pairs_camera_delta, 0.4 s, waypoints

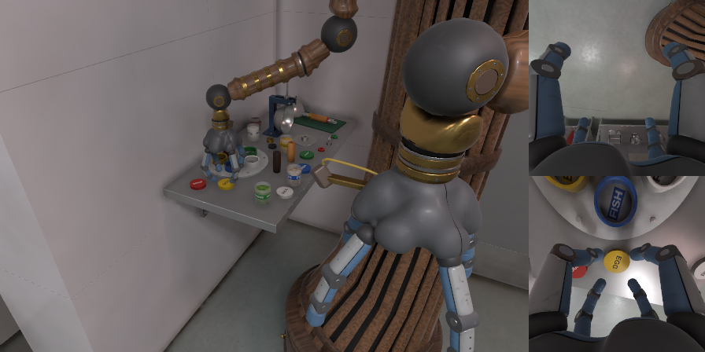R -140 -11 1309, 2 85 53, 58 42 -70, 72, tips 0 -46 179, 45 0 179, 0 46 179, -46 0 179. L 166 146 469, 1 85 53, -33 -50 80, 195, tips 0 110 179, 110 0 179, 0 -110 179, -110 0 179. Base. Camera 733, -1 -85 -53

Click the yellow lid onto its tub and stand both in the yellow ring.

R: position x=-1 y=+32 z=+19 rotation rx=-0.3 ry=+0.1 rz=+0.8 grip=+1 thumb thumb_x=+0 thumb_y=+0 thumb_z=+0 index index_x=+0 index_y=+0 index_z=+0 middle middle_x=+0 middle_y=+0 middle_z=+0 ring ring_x=+0 ring_y=+0 ring_z=+0 | L: position x=+1 y=+0 z=+0 rotation rx=-0.1 ry=+0.0 rz=+0.0 | base forward=+0 left=+0 turn_left=+0.0
